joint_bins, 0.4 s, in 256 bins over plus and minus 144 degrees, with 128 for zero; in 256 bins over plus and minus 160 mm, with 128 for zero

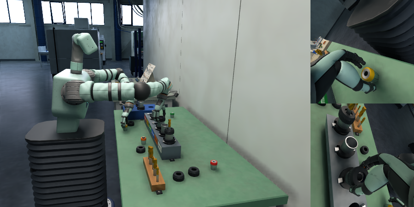R joints 95 32 -76 70 151 -138 -108, 527 -83 141, 20 16 -97, -75 -61 -25, 46, tips 12 10 105, 20 68 105, 5 69 105. L joints 82 66 -95 125 117 -44 -42, 323 110 42, 0 0 -100, 39 92 0, 51, tips 13 -6 105, 20 -70 106, 6 -71 106. Torso joints 223. Camera 239 -1313 576, 19 95 -26, 98 -20 1

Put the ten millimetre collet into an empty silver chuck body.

129 131 126 126 130 143 150 92 130 143 120 127 117 125 128 118 125 127 128 128 128 127 128 128 45 128 119 128 128 135 128 128 135 128 128
